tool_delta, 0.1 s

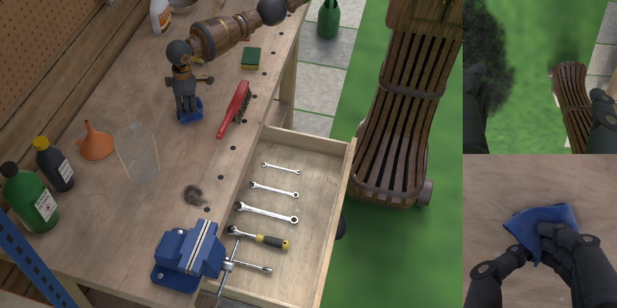R -199 1154 1132, 0 100 4, 5 4 -100, 6, tips 0 -16 144, 23 6 145, 0 7 146, -23 6 146. L 860 896 853, 0 100 0, -95 0 32, 126, tips 0 76 145, 23 -74 147, 0 -74 147, -23 -74 147. Camera 1350, -4 78 62, 100 5 0

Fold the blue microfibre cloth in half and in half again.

R501500501500500500494t500501500m500498499r500500500 L500500500
